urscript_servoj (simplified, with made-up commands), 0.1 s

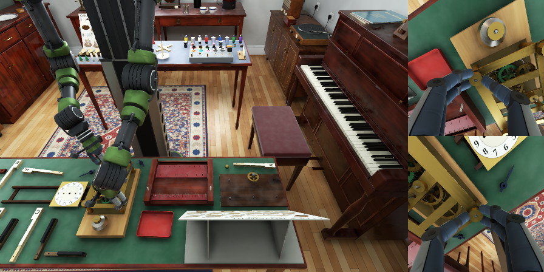R joints -23 -13 99 25 -54 139, 390 -54 905, -1 -1 -100, -57 -82 1, 16, tips 0 -19 144, 12 14 146, -12 14 146. L joints -10 31 43 36 -91 63, 582 68 906, 0 1 -100, -53 -85 -1, 15, tips 0 18 144, 12 -13 146, -12 -15 146. Torso joints 817. Base. Camera 980 401 1655, -71 0 -71, 1 100 -1
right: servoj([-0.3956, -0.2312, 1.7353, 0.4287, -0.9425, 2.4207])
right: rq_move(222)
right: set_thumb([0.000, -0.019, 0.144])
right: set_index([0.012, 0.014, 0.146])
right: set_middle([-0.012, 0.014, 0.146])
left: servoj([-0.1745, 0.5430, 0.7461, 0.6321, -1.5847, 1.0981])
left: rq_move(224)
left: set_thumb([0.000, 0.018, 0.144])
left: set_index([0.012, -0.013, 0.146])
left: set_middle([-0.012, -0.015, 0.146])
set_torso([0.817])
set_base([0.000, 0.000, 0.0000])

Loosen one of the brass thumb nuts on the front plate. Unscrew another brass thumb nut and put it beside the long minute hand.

right: servoj([-0.3090, -0.1460, 1.6580, 0.6815, -1.3273, 1.7710])
right: rq_move(252)
right: set_thumb([0.000, -0.008, 0.140])
right: set_index([0.012, 0.004, 0.143])
right: set_middle([-0.012, 0.005, 0.143])
left: servoj([-0.1676, 0.3703, 1.0244, 0.7085, -1.2842, 1.6275])
left: rq_move(255)
left: set_thumb([0.000, 0.007, 0.140])
left: set_index([0.012, -0.004, 0.142])
left: set_middle([-0.012, -0.005, 0.142])
set_base([0.000, 0.000, -0.0001])
